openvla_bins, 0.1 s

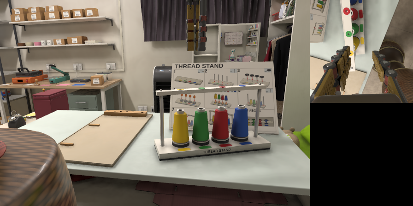R 121 -168 615, 3 97 26, 14 25 -96, 46. Base. Camera 1142, -3 -97 -25

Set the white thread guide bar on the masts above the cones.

128 128 128 128 128 128 89 128 128 128
